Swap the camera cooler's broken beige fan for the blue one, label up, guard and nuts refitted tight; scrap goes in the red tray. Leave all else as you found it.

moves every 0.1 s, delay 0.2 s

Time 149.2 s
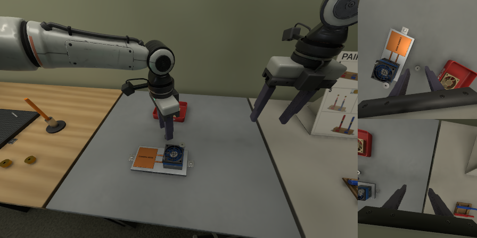C546 R567574321500600500599500489074e623525275 L489599329500600500457500590050e424514294 E496546

L500516501
L500515501
L500512500
hold
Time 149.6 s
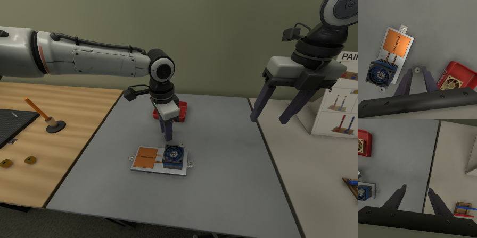C546 R567574321500600500599500489074e623525275 L489604329500600500457500590034e425517295 E496546

L500501500
hold
L500500500500500500466
hold
hold
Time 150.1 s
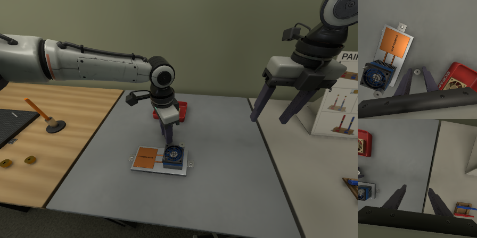C546 R567574321500600500599500489074e623525275 L489608329500600500457500590034e425519295 E496546

hold
hold
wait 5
L500497500500495500500e502494499
L500493500500489500500
